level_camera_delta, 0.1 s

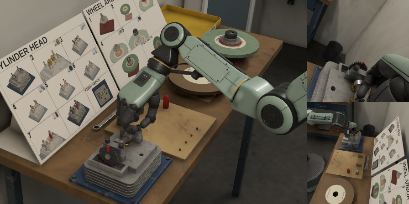R -1 806 1095, -5 100 -5, -75 -7 -66, 5, tips 22 39 128, 24 73 131, 8 52 90, -13 48 80. Camera 918, 3 55 84, 100 -5 0

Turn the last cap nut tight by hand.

R499500500500500500499t500501501i500500500m500500500r500500500
